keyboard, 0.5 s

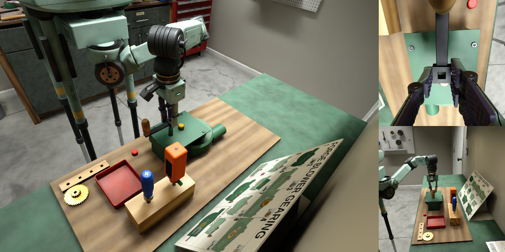R -24 443 510, 6 100 4, -63 1 78, 25. Camera 623, 5 68 73, 100 -8 0

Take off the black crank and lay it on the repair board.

> d84 f3 s6 q1 j1 x25
